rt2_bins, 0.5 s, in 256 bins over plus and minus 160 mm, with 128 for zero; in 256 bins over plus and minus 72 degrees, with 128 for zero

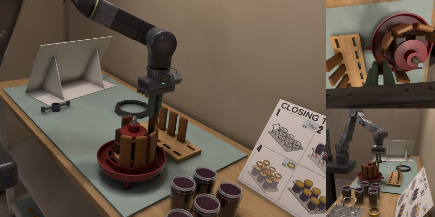R 534 -288 198, 0 0 -100, -100 1 0, 9. Base. Camera -44 -929 600, 63 66 -40, 75 -66 10

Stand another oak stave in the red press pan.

0 124 128 128 128 128 128 255 128 128 128
